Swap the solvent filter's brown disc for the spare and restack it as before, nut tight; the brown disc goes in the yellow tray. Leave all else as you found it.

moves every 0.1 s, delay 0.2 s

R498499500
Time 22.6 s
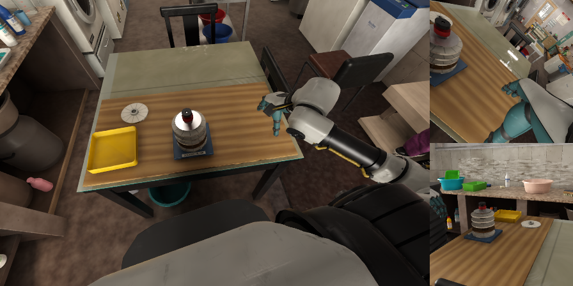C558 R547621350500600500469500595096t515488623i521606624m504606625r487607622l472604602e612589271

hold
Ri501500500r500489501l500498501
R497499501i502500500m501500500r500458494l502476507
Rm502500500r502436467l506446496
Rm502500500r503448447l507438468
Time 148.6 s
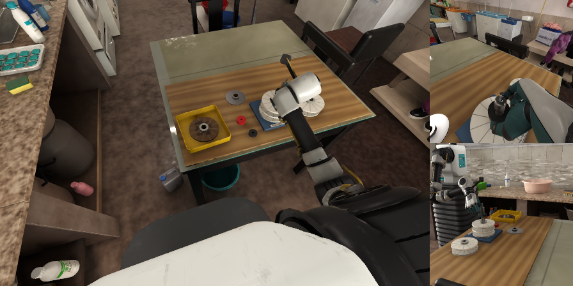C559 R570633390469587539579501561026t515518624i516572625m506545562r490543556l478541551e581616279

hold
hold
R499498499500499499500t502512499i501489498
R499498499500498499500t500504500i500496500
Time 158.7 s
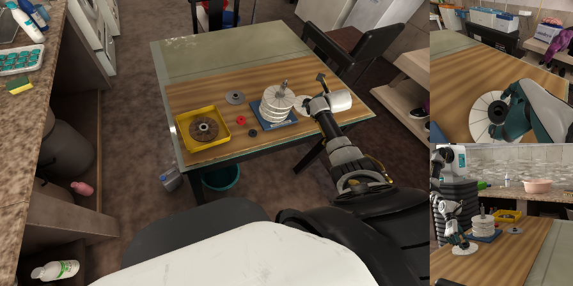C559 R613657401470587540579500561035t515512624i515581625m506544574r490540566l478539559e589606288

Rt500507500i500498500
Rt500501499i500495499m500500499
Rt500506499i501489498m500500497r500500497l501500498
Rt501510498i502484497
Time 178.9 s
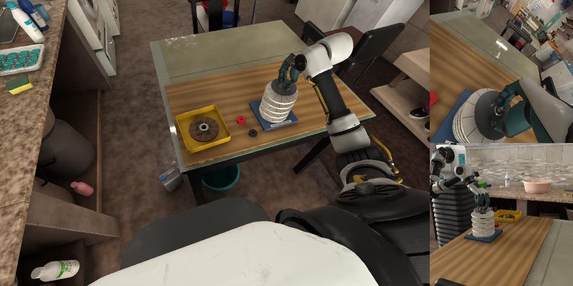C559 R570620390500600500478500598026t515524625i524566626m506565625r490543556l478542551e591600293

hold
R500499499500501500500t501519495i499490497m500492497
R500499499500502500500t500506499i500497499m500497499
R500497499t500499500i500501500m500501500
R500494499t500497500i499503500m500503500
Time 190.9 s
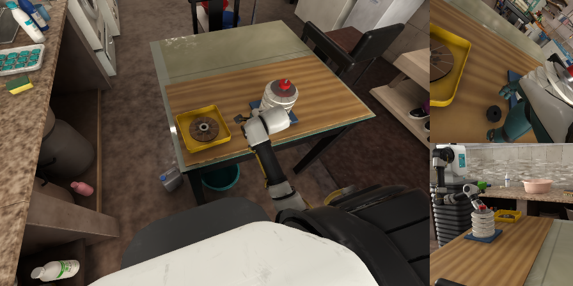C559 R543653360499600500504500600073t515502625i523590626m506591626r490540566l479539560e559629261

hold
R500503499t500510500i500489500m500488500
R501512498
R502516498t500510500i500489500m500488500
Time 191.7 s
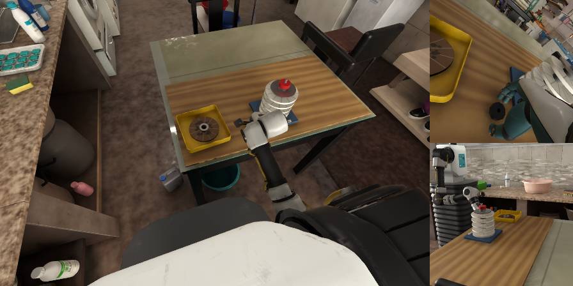C559 R543659360500600500504500600048t515514625i523577626m506576626r490540566l479539560e559629259

R499499499t500503499i500497499m500496499
Rt501506498i500496498m500494498r500500498l500501498
Rt501510497i499493498m500493497r500500497l501500497
Ri499495499m500495498l501501497
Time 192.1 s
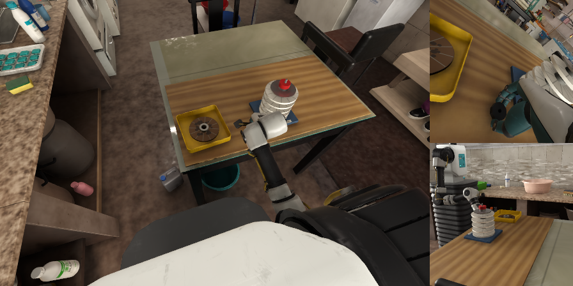C559 R543659360500600500504500600032t515521625i524568626m506568626r490540566l479539560e559629259

Rt501512498i499494499m500494499r500500497l501501497
R499491500r500500497
R499478501m500494498l500500498
R499464507500498500500r500500497l500500498
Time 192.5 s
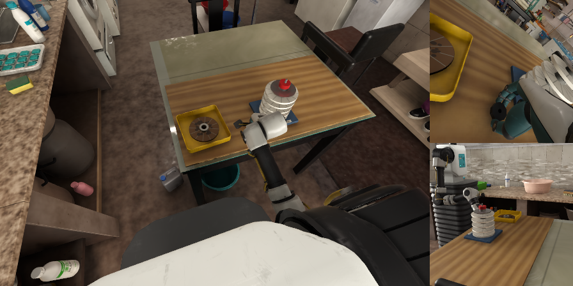C559 R543660360500600500504500600030t515521624i523567625m506566625r490540563l479540556e559629259

R498455514500496500500
R499450521500495500500t501513498m500494498r500501497l500501498
R502450523500494500500t501512498l500501498
R508451524500494500500r500501498
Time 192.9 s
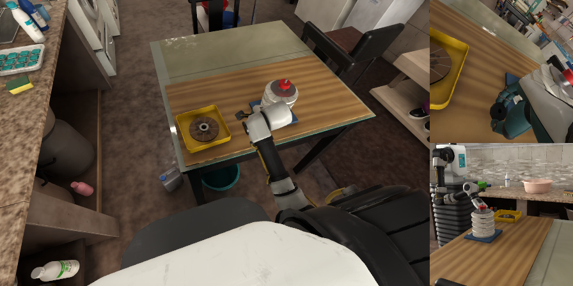C559 R543650362500600500503500600030t515521624i524566625m506566625r490540560l479540554e560628266

R513453524500494500500r500501498l500501498
R519455524500494500500
R523457524500494500500
R527460524500494500500r499502499
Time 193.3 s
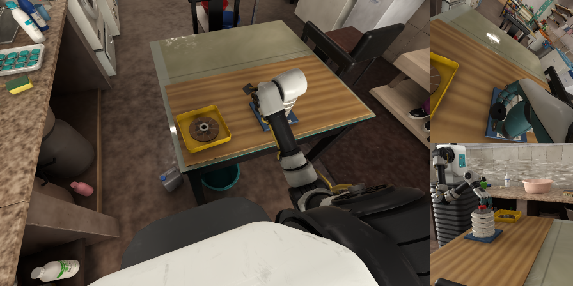C559 R546629372500600500494500600030t515521624i524566625m506566625r490541557l478541552e568621282

R531462524501494500500
R533467523501494500500
R535471521500494500500t500514497i499494498
R529482516500495500500t501516496i499493498m500492497
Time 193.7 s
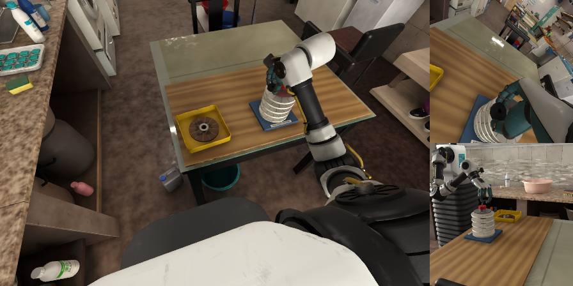C559 R555615381500600500486500599030t515521624i524566625m506566625r490543556l478542551e582607293

R520497510t501517496i499492498
R509506505
R503505501t501514497i499493498
Rt500511498i499495499m500494498
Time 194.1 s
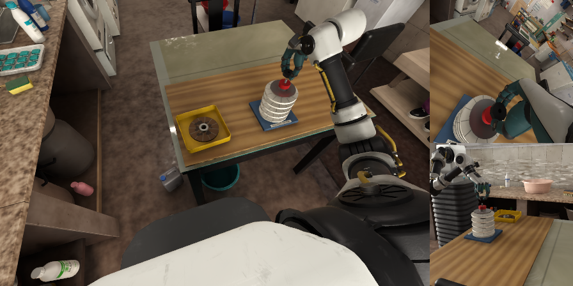C559 R569606389500600500478500598029t515522624i524566625m506566625r489543556l478542550e591596297

R499498499
hold
Rt501512498
R499500500
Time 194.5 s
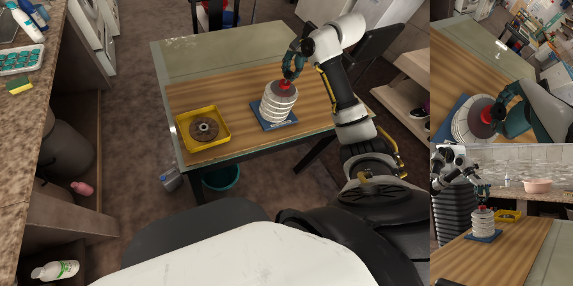C559 R570608390500600500478500598030t515521624i524566625m507566625r489543556l478542550e591596297

R498501500
R498502500
R499502499
R499502499
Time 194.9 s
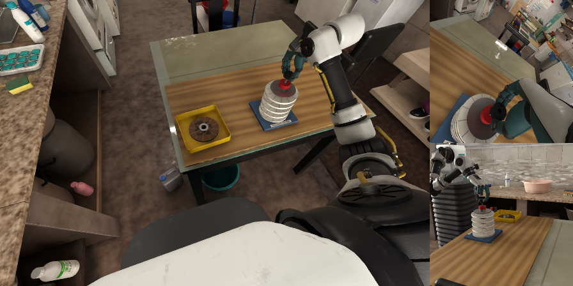C559 R570609390500600500478500598030t515521624i524566625m507566625r489543556l478542550e591597297

R499501499
R499501499
R499501499
hold
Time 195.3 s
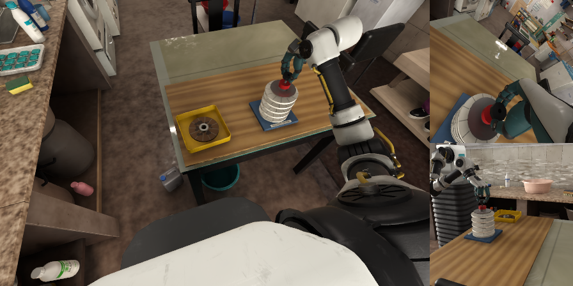C559 R569610390500600500479500598030t515521624i524566625m507566625r489543556l478542550e590597297

hold
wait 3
R499498498
hold
R500498498
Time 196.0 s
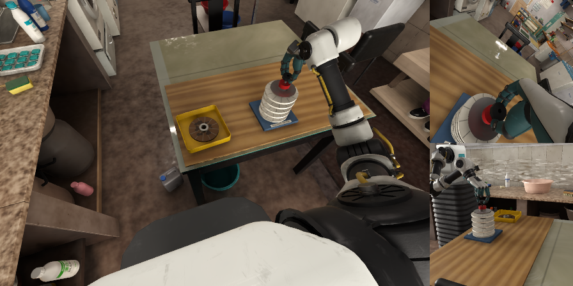C559 R569611390500600500479500598030t515521624i524566625m507566625r489543556l478542550e590598297

hold
R499498498
hold
R499500498500501500500
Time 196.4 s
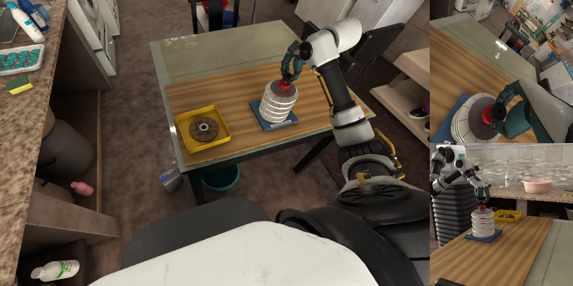C559 R570611390500600500478500598030t515521624i524566625m507566625r489543556l478542550e591598296

R499503499500503500500
R499504499500514500500
R500502499500532500500
R500499499500545500500i499494498m499493497
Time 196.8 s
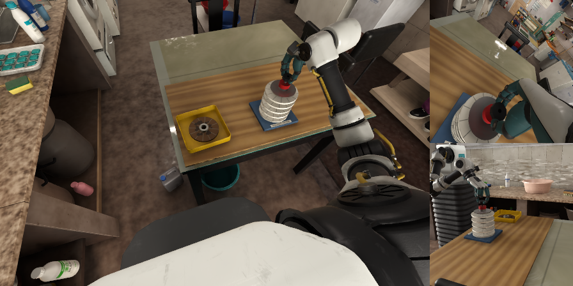C559 R569612390500600500480500598030t515521624i524567625m507566625r489543556l478542550e590598296

R500498499500551499500t501514497i499493498m499491497
R500498499500552499500t501516497i499492498
R500498498500552499500t501517496
R500498498500551499500t502517496m500491497
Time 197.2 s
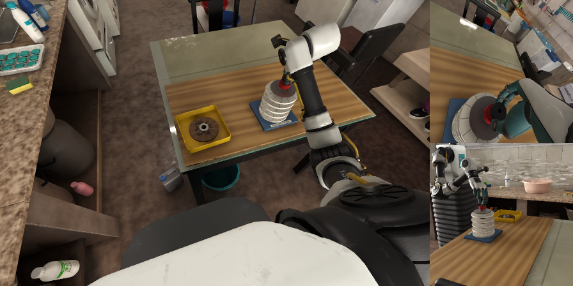C559 R570613390499600500533500594030t515522624i524566625m506566625r489543556l478542550e574607300

R500498498499552499500
R500498498499541499500
R500498498500522499500
hold
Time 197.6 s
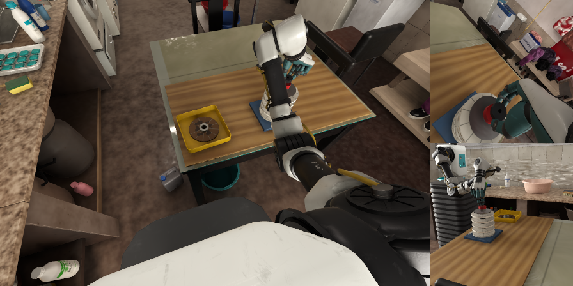C559 R570613390499600500587500550029t515522624i524566625m506566625r489543556l478542550e553606309

Rt502511498i499495499m499493498
hold
R500498500t501509498i499496499m500495498
R501500504500497500500t500503500i500499500m501498500
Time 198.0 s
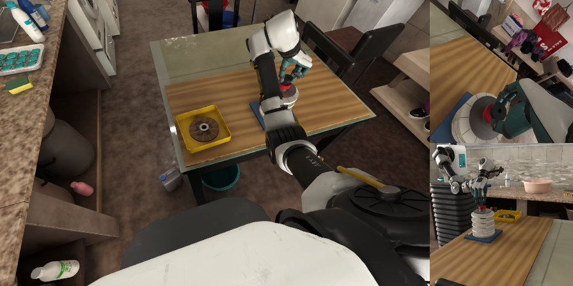C559 R571613390500600500595500532029t515522624i524566625m506566625r489543556l478542550e549604311

R503502510500494500500t500499500i500501500m501501500
R506502516500490500500t501498500i500504500m500504500
R510500519500487500500t501498500i500507500m500507500
R514498516501486500500t501500500i500508500m500509500r500498504l500498504
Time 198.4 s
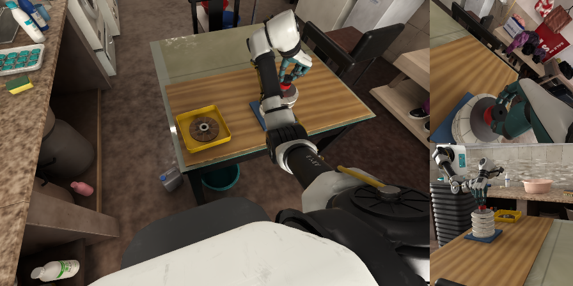C559 R571613391500600500594500534031t514519624i524565625m506565625r489543556l478542550e550603312

R517498510501486500500t500503499r500499503l500499503
R517498501501486500500t498507499r500498507l501498506
R517497494501485499500t496508499r500499504l501499503
R513498487500485499500t491508499r500500504l500500502
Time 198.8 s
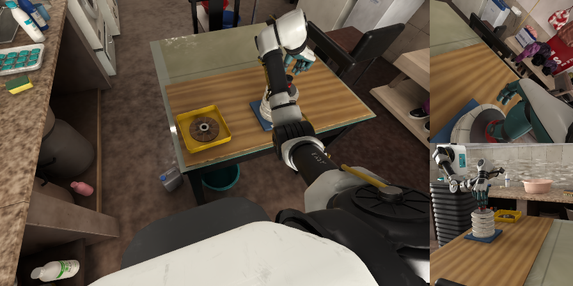C559 R576614398499600500586501552049t519510625i524574625m507574625r490542558l478540553e555601313

R507499481500485499500t489502500r500500502l500500502
R497500479500484500500t486495501r500500502
R488501481500484500500t490489501r500500502
R481500488500484500500t494488501r500500502l501500502
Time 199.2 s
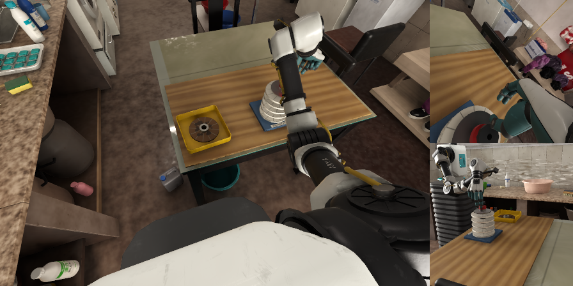C559 R580613395500600501574500567033t519528622i524575625m507576625r490541563l478540556e564604307

R478499495500485500500t500493501
R478498503500485500500t504500501r500499501
R480498509500486500500t506502501
R485498514500486500500t505504500
